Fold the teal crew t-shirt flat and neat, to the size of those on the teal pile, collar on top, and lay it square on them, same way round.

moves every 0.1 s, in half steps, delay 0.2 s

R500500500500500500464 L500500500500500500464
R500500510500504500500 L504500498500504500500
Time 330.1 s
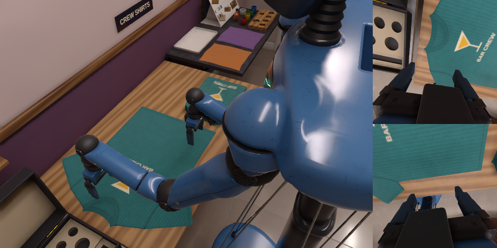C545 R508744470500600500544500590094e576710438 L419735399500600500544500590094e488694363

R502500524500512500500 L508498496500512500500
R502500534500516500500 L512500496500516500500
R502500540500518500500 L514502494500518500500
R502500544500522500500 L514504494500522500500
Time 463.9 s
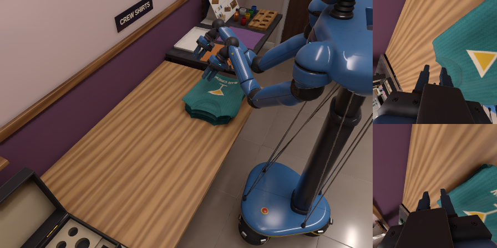C545 R510736623443581487579559519028e600728590 L523736570443581487579559519027e584726513

B511520484
B507514488
R502498500 B504508493
hold
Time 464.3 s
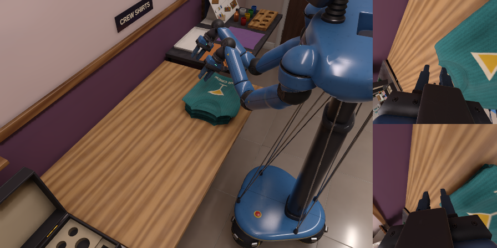C545 R509736624442581490580559514028e596728585 L518736571442581490580559514027e575726510

hold
hold
hold
hold
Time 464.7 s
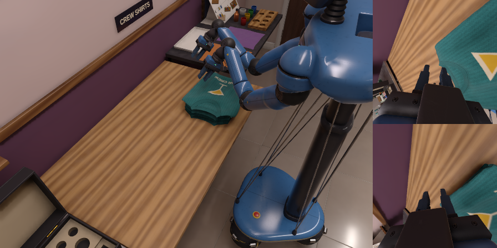C545 R509736624442581491580559513028e595728585 L518736571442581491580559513027e574726509

hold
hold
hold
hold
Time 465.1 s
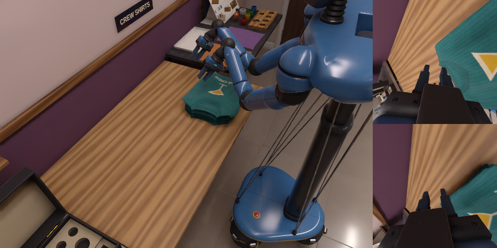C545 R509736624442581491580559513028e595728585 L518736571442581491580559513027e574726509

R500494500 L500494500
R500482500e500484500 L500482500e500484500
R500468498e500468500 L500468498e500468500
R500454498e500458500 L500456498e500458500
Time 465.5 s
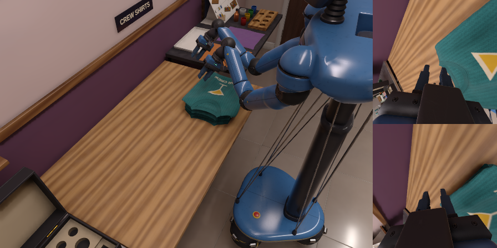C545 R509735624442581491580559513028e595728585 L518735571442581490580559513027e574726509

R502450498e498456502 L502450498e500456502
R502450500e498456502 L502450500e500456502
R500458500e500460500 L500458500e500458500
R500462500e500460500 L500462500e500460500
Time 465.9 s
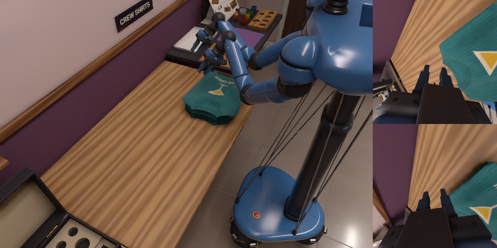C545 R509725624442581491580559513028e595720585 L518725570442581491580559513027e574717510

R500460500e500460500 L500460500e500460500
R500460500e500460500 L500460500e500460500
R500462500e500462500 L500462500e500460500
R502470500e504466498 L500472500e502464496
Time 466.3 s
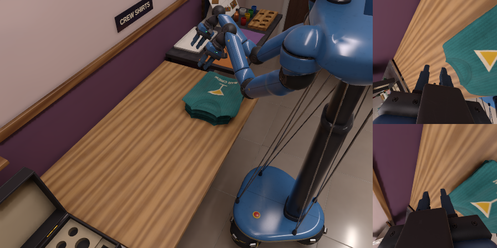C545 R509716624442581491580559513028e595710585 L518716571442581491580559513027e574708510

Re504478496 L500486500e502478496
R500498500
hold
L500498500
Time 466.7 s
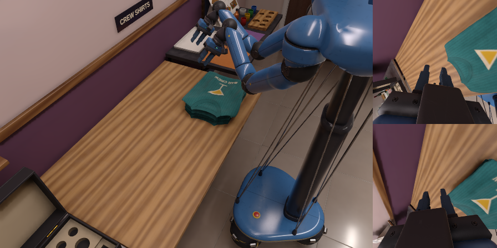C545 R509711624442581491580559513028e596703585 L518711571442581491580559513027e574701509

hold
R500498498500500500530 L502498498500500500530
R506502496500502498500 L500508494500502498500
R514508492500504498500 L498524490502504496500
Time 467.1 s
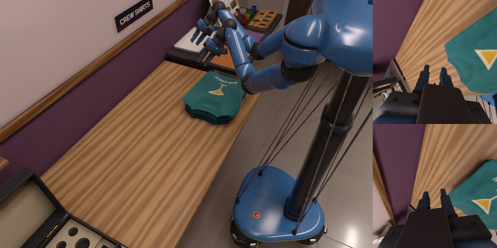C545 R509711624442581491580559513028e596703585 L518711571442581491580559513027e574701509

R518512490500506496500 L498534486504504496500
R520514488500508496500 L498538484502506496500
R522516488498510496500 L498540482502508494500
R526518488498510494500 L498544480504508492500
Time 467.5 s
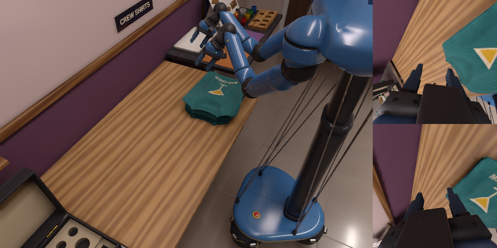C545 R512713623444582493582557510058e597705583 L518717568444583493582556512057e574704506

R528518486500510494500 L496546478504508492500
R528520484500510494500 L496550476504508492500
R530522484498512492500 L496550474504508492500
R532524484498512492500 L496550472504510492500
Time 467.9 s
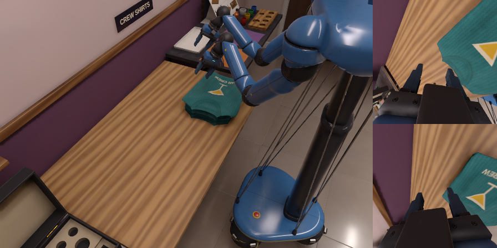C545 R518717620446584497584554503058e601710579 L517727564449586499585551508057e574710498

R532524482498512492500 L496550470506510492500
R534526482498512492500 L498550468506510490500
R536526482500512492500 L496548466504510490500
R536526480500514492500 L496548466504512490500
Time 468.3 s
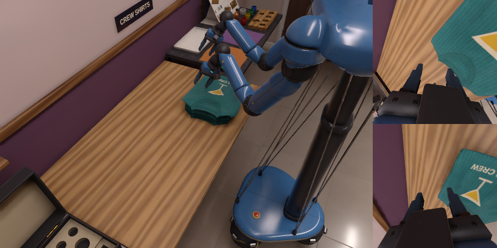C545 R525723616451587500587549494058e605714574 L516739558454589506589545503057e575716489

R536526480498514492500 L496546464506514488500
R536526482498514492500 L496544462508516486500
R536528482498514492500 L498540460508516484500
R538528480498514492500 L498538456508516484500
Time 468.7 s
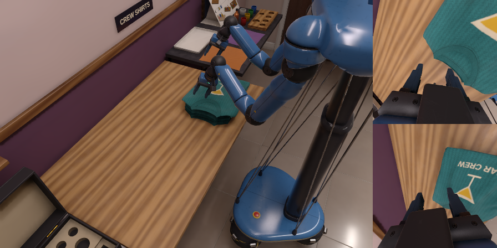C545 R533729612457590504589543485058e611718569 L515749550464592513593537496057e575720479

R536526480498514492500 L496534458508518486500
R536526480500512492500 L498532462508518486500
R534524482500512492500 L500532466506516486500
R534524484498512492500 L500532470506516486500
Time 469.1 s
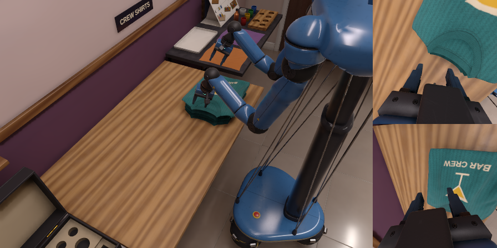C545 R541735608463593508589538475058e617722563 L514758541477595523595527485057e577724469

R532524484498512492500 L500530478508518484500
R530522484498512492500 L504528482508518482500
R528520484498510494500 L504526486508520482500
R526518486500510494500 L504524488508520482500
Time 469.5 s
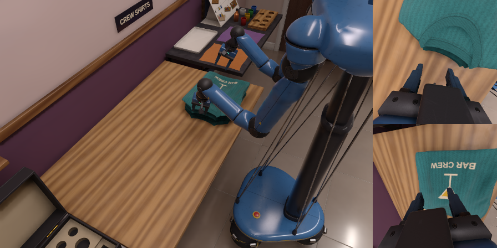C545 R549740604469595510588532466058e622724558 L514765535492595531595516474057e577725464

R524518488500510494500 L504522488508516484500
R524516488498508494500 L504518490508516486500
R520514488498506496500 L504516494506514488500
R518512490500506496500 L504514496504512488500
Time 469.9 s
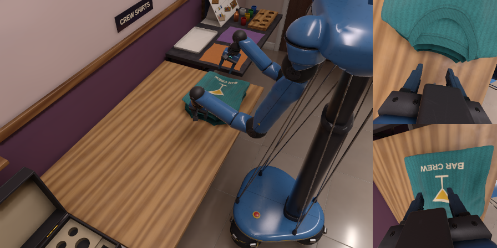C545 R554745601474596511587528459058e627726555 L515770532509593536592506461057e574724463

R512508494 L502510496502508492500
hold
hold
hold
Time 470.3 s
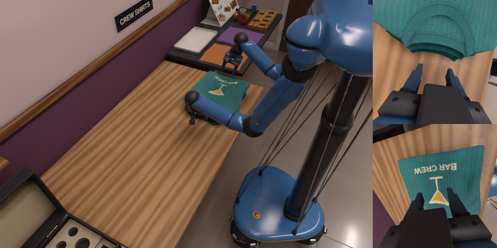C545 R557747599477597512586526456058e630727552 L516773531519591538589501454057e571723464

hold
R500500500500502500500 L502498500500496494478
L502498500500490488500
L502498502500488486500
L504500500500488484500
L504498500500486482500
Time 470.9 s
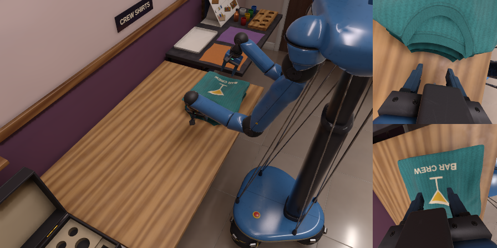C545 R557747599477597512586526455058e630727552 L516772531521590539590497457057e570723464

L502498502500484482500
L502498502500484480500
L504498500500482478500
L504498502500482476500
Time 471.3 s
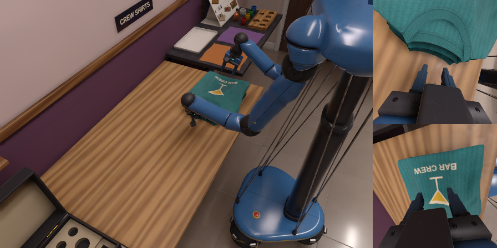C545 R557747599477597512586526455058e630727552 L517772531529587541593485467035e567722464

L502498502502480476500
L502496502502480474500
L504498502500480474500
L504498504500478474500
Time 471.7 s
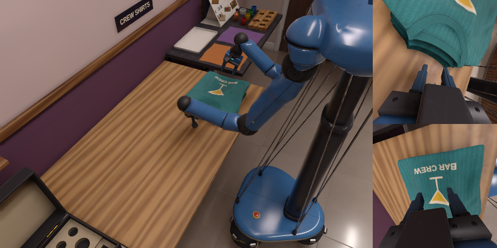C545 R557747599477597512586526455058e630727552 L517772532537580546593468481035e564721465

L502498504500476472500
L502496504500478472500
L502496504500478472500
L502498502500476470500
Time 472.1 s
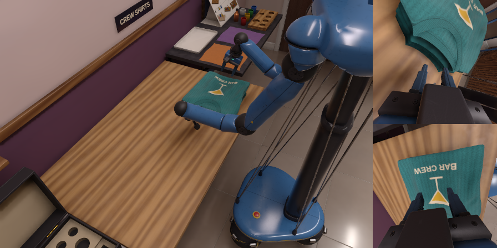C545 R557747599477597512586526455058e630727552 L518772533545572553586449496035e562720464

L504498502500476470500
L504498504502480474500
L502498506502482478500
L502498508500482478500
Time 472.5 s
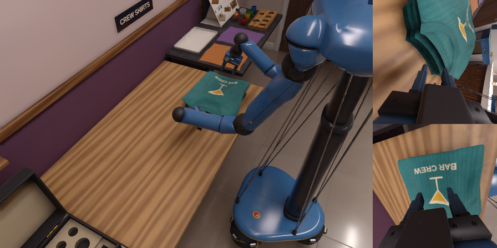C545 R557747599477597512586526455058e630727552 L518771533550561562572431511035e560720463

L504500508500484478500
L504502510500484480500
L504500512500484482500
L504502512500484482500
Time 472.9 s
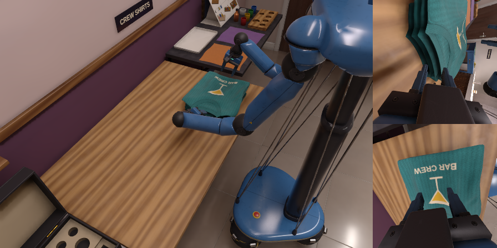C545 R557747599477597512586526455058e630727552 L519771535551552569556420519035e560720463

L504502512500484480500
L504502512500486482500
L506502512500486484500
L504502512500486484500
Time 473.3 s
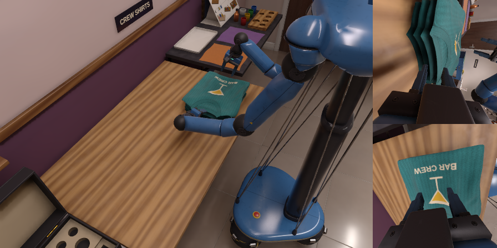C545 R557747599477597512586526455058e630727552 L520771538549545575541412526035e560720463

L504502510502488484500
L504500510502490486500
L504502510500490488500
L504502510500492490500
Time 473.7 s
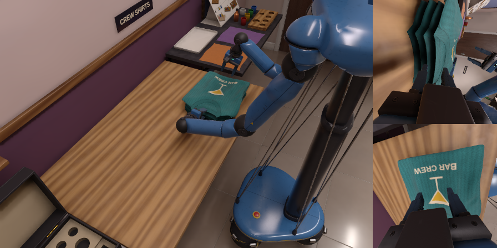C545 R557747599477597512586526455058e630727552 L521772540546538580527408529035e561720462

L504502510500492490500
hold
hold
hold
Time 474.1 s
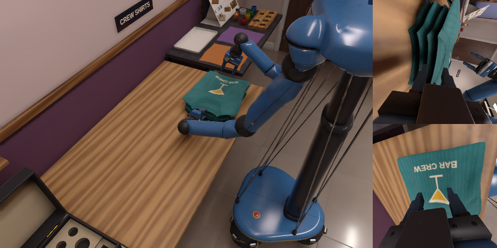C545 R557747599477597512586526455058e630727552 L521772542544534583517406530035e562721462

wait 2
L504498506
L506496512
L508494518
L510494520
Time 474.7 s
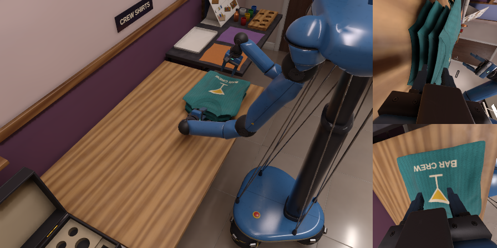C545 R557747599477597512586526455058e630727552 L522772543544534583516406530035e562721462

L512496522
L512496524
L512494524
L512494520
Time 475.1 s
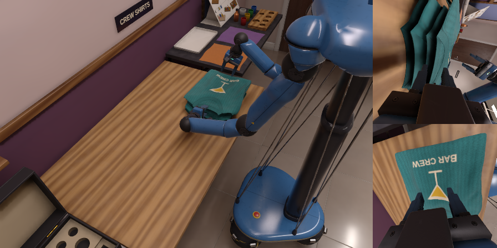C545 R557747599477597512586526455058e630727552 L523771547544534583516406530035e563721464

L508496516
L506496514
L504498508
hold
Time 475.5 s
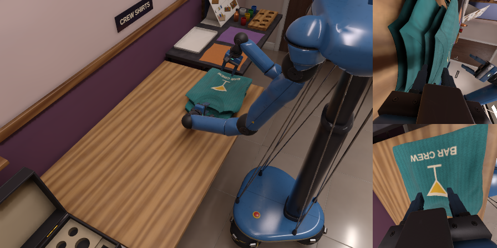C545 R557747599477597512586526455058e630727552 L526771551544534583516406530035e564721465

hold
hold
R502500506500500498512 L498498492
R506500512498500498500 L492494482
R506500516498500498500 L488492478
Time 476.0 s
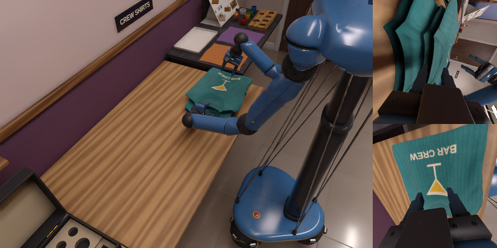C545 R557747599477597512586526455058e630727552 L526770552544534583516406530035e564721465

R506500516498500498500 L488492476
R508500518498500496500 L490492476
R508500518 L490492480
R508500520500500496500 L492492484500504504500
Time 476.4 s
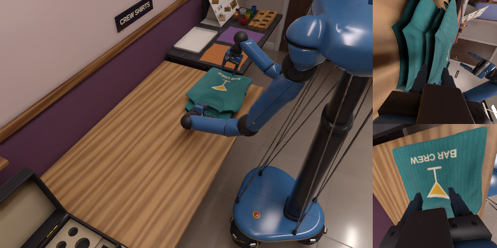C545 R558747602479597511586524455070e628726554 L524769548544534583516406530035e565722463

R508502520498500496500 L496494488498508508500
R508502520498502496500 L498496490498512512500
R508502522498502496500 L496496490498514514500
R508502524498500496500 L496496490496514516500
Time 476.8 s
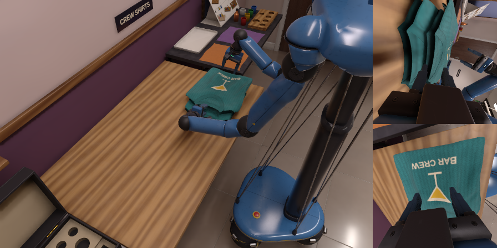C545 R560747607481598509587521455070e627726556 L522768544545536582520407530035e564722462

R510504524498500496500 L498496490496514516500
R510504522498500496500 L500496490498516516500
R510504522498500494500 L500496490498518518500
R510506524498500494500 L498496490496518518500
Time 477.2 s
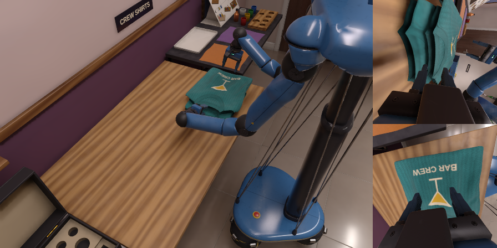C545 R562748612485598508587517454070e625725559 L522767542549543576534411530035e562721463

R510506526498500496500 L498498490496518518500
R510508524498502494500 L498498492496518518500
R510508524498502494500 L500498494496518520500
R510506524498500496500 L500498494496518520500
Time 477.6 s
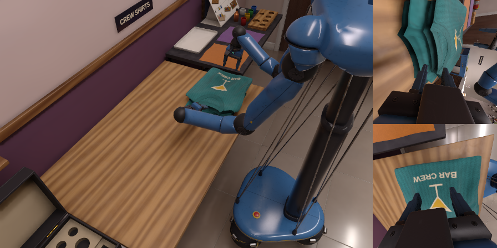C545 R564749617488599506588513454070e623724563 L521766539552552568549417526035e561720464

R510508522496500496500 L500498492496518518500
R510510522496500494500 L498498494496518520500
R508510522498500494500 L498498496496520520500
R508510522498502494500 L498498496496522522500
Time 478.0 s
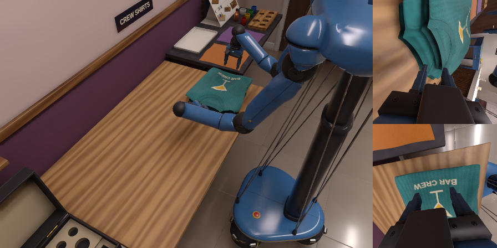C545 R566751622492600504588508453070e622723566 L521766538552562559564426520035e560719466

R510510522498502494500 L500500496496522522500
R510510522498500494500 L500500496494522522500
R508512520498500496500 L498500496494522524500
R508512522498500498500 L498500496496522524500
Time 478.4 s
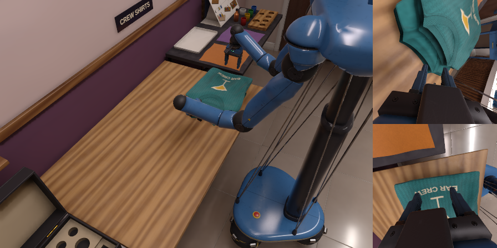C545 R568754627497600501588503452070e620721570 L521766537550572549578439510035e560719468

R508514522500500498500 L500500498496520522500
R508520520 L498498498496520522500
R508526520 L498500496496522522500
R506528522 L498500496496520520500
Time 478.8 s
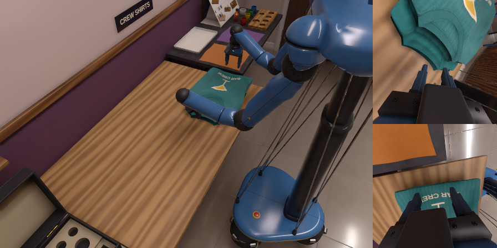C545 R570757632500600500588500452070e619720573 L520766536543582538589454498035e561719469

R506530520500500500500 L498498498496520520500
R504530516 L498500500496518520500
R504530512 L498500500496518520500
R504528508 L498500498496518520500
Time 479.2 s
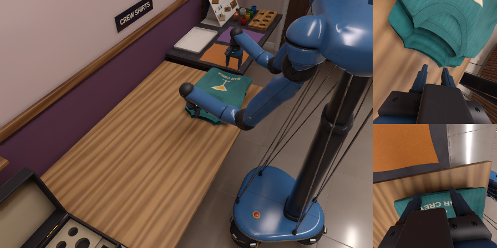C545 R572763637500600500588500452070e619719574 L520766536535589529594469485035e563719471

R502526506 L498498498496516518500
R502526502 L498500500496516516500
R500524500 L498500500498516516500
R500522498 L498500500498514516500
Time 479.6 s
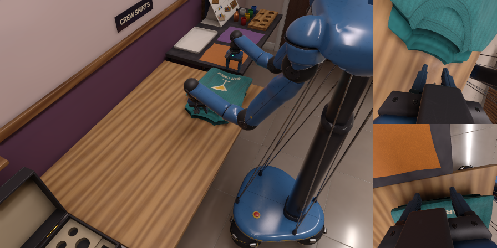C545 R572770639500600500588500452070e619719575 L519766535524594523595482473035e565720471

R498520498 L498498500498514514500
R498520496 L498498500498512512500
R498520496 L498500502498512512500
R500518496 L498500502498510512500
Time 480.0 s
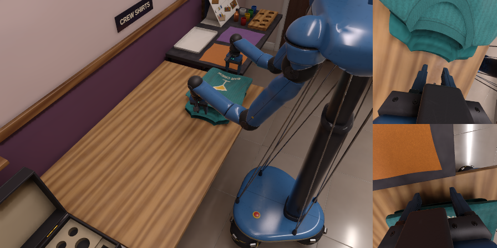C545 R572775639500600500588500452070e620719575 L518766535515597519592493462035e568721471

R500514496 L500500500498508510500
R500508498 L500500500498506506500
hold
L500498500
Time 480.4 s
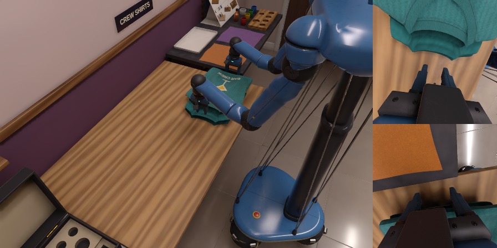C545 R572779638500600500588500452070e620720574 L518766536508598516589500455035e569721471

hold
R498498498
R498498494
R496500492
R494500488
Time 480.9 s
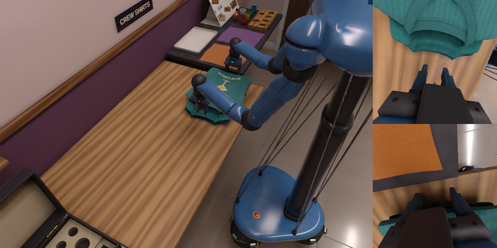C545 R572780638500600500588500452070e620720574 L518766536508598516589500454035e570721471

R494500486
R494500484
R492500482
R492498480
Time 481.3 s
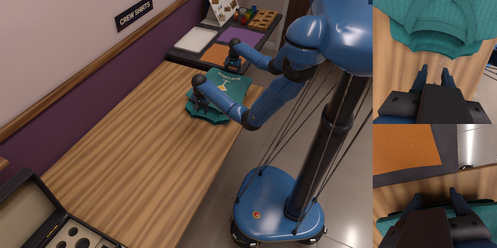C545 R571780636500600500588500452070e620720573 L518766536508598516589500454035e570721471

R490498478
R490498480
R490500480
R490500480
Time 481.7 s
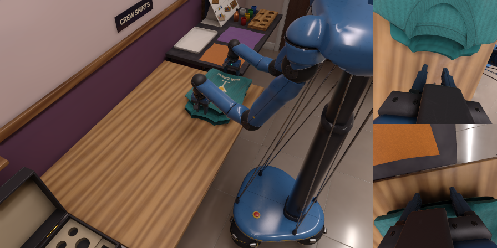C545 R569780632500600500588500452070e620721570 L518766536508598516589500454035e570721471

R492500480
R492500482
R492500484
R494502486
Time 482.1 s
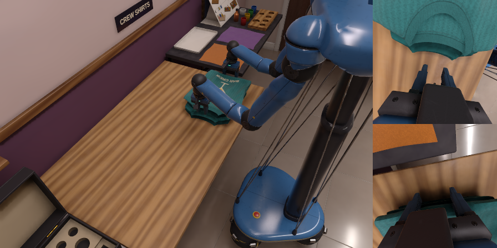C545 R567780627500600500588500452070e620722568 L518766536508598516589500454035e570721471

R496502488
hold
R498500496
hold
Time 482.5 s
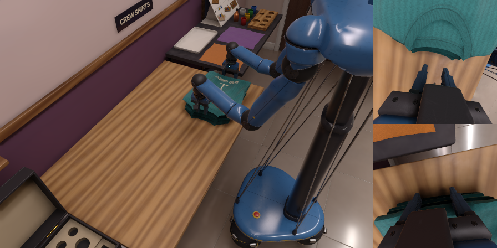C545 R565780625500600500588500452070e621722567 L518766536508598516589500454035e570721471

hold
hold
R506496510 L504500504498500502518
R510490518 L506500510496500502500
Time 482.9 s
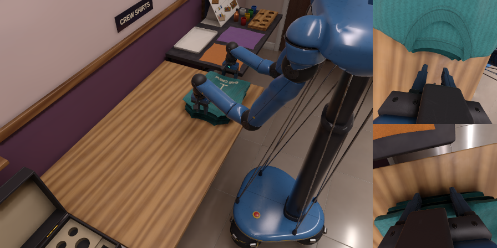C545 R565780624500600500588500452070e621722567 L518766536508598516589500454035e570721471

R510484522 L508500516496498502500
R508480520 L510502516496498502500
R506472512 L510502516494500502500
R502466502 L510502518494500504500
